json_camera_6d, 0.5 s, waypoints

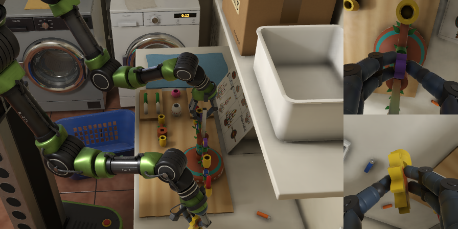R 75 323 1242, 12 67 73, -71 -46 54, 11, tips 0 -15 145, 12 12 146, -12 15 146. L 113 5 1525, -3 75 66, 100 -4 9, 9, tips 0 14 145, 12 -12 146, -12 -13 147. Base. Camera 1233, 0 -75 -66
{"right": {"position": [0.075, 0.323, 1.242], "rotation": [-0.699, 0.581, -0.418, -0.705, -0.463, 0.537], "gripper": 0.011, "thumb": [0.000, -0.015, 0.145], "index": [0.012, 0.012, 0.146], "middle": [-0.012, 0.015, 0.146]}, "left": {"position": [0.113, 0.005, 1.525], "rotation": [-0.090, -0.655, 0.750, 0.995, -0.037, 0.088], "gripper": 0.009, "thumb": [0.000, 0.014, 0.145], "index": [0.012, -0.012, 0.146], "middle": [-0.012, -0.013, 0.147]}, "base": [0.000, 0.000, 0.000]}

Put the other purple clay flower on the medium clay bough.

{"right": {"position": [0.075, 0.322, 1.242], "rotation": [-0.699, 0.581, -0.418, -0.705, -0.463, 0.537], "gripper": 0.000, "thumb": [0.000, 0.004, 0.137], "index": [0.012, -0.003, 0.140], "middle": [-0.012, -0.005, 0.137]}, "left": {"position": [0.113, 0.012, 1.531], "rotation": [-0.090, -0.655, 0.750, 0.995, -0.038, 0.087], "gripper": 0.000, "thumb": [0.000, 0.001, 0.139], "index": [0.012, -0.001, 0.142], "middle": [-0.012, -0.001, 0.142]}, "base": [0.000, 0.000, 0.000]}
